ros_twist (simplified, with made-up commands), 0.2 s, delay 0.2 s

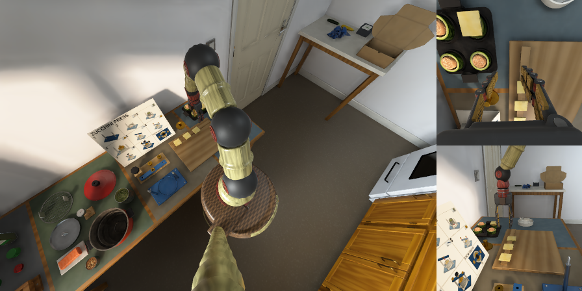R 580 -266 84, 1 0 -100, -100 9 -1, 59. Base. Camera 20 141 986, 28 -33 -90, -75 -66 0

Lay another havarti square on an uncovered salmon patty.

twist: {linear: {x: -0.068, y: 0.115, z: -0.022}, angular: {x: 0.00, y: 0.01, z: -0.05}}
gripper: {position: 0.059}
cmd_vel: {linear: {x: 0.000, y: 0.000}, angular: {z: 0.00}}
